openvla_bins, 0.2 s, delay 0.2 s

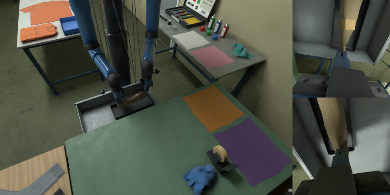R -194 29 1081, -1 62 78, 42 71 -56, 3. L 3 -58 1119, -2 62 78, -42 -72 56, 3. Base. Camera 1007, 2 -63 -78

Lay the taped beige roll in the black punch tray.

128 138 141 128 128 128 7 127 139 142 128 128 128 7 128 128 128
